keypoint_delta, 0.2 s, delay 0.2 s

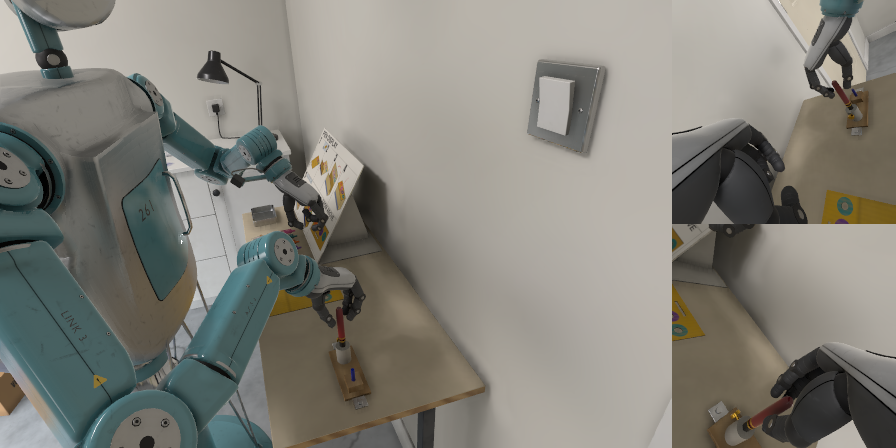R -36 496 563, 5 100 5, 84 -7 53, 20, tips 15 30 125, 24 64 126, 6 64 125. L -98 431 779, 6 100 -3, -88 7 47, 11, tips 17 -28 106, 17 -66 108, 6 -44 74. Base. Camera 1353, -4 47 88, 100 8 0

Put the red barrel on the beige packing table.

R499502501509498503490500492t500506500i500494500m500495500 L500500500496500501504499497t500501500i500500500m500501500 B500500500
